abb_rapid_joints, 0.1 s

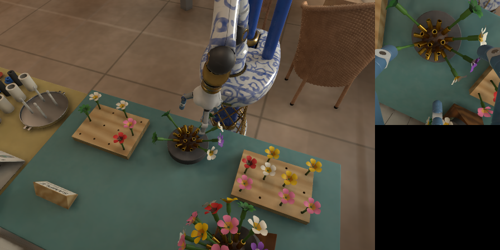R joints 20 11 28 125 -22 48 -60, 411 -12 224, 2 -19 -98, 12 98 -18, 123, tips 0 -70 146, 61 34 146, -60 34 146. Torso joints 565. Base. Camera 899 139 867, -55 -22 -81, -36 93 -1
MoveAbsJ [20.1,10.6,28.1,125.0,-21.6,48.0,-60.5], vmax, fine, tool0;
g_MoveTo 123.5;
Set_thumb [0.0,-70.0,146.4];
Set_index [60.6,34.5,146.3];
Set_middle [-60.5,34.4,146.2];
Set_torso [564.8];
Set_base [0.0,0.0,0.0];

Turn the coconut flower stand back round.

MoveAbsJ [28.0,13.9,26.0,125.6,-14.8,41.9,-72.6], vmax, fine, tool0;
g_MoveTo 123.6;
Set_thumb [0.0,-69.3,146.6];
Set_index [60.0,34.2,146.7];
Set_middle [-59.9,34.2,146.6];
Set_base [0.0,0.1,0.0];
